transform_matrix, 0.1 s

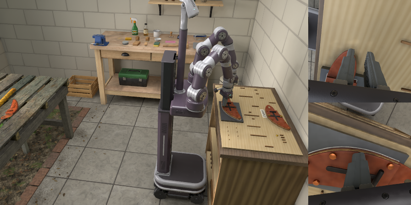R 286 53 60, 1 1 -100, -50 87 1, 0. L 338 243 88, 0 0 -100, 100 10 1, 21. Base. Camera -7 -1654 1097, -12 84 -53, 99 15 1
right matrix: -0.867 -0.498 0.007 0.286 -0.498 0.867 0.012 0.053 -0.012 0.007 -1.000 0.060; gripper: 0.000
left matrix: -0.098 0.995 0.005 0.338 0.995 0.098 0.001 0.243 0.000 0.005 -1.000 0.088; gripper: 0.021
base: 0.000 0.000 0.000

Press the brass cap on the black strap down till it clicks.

right matrix: -0.867 -0.498 0.009 0.285 -0.498 0.867 0.013 0.054 -0.014 0.007 -1.000 0.051
left matrix: -0.098 0.995 0.005 0.337 0.995 0.098 0.001 0.243 0.001 0.005 -1.000 0.088
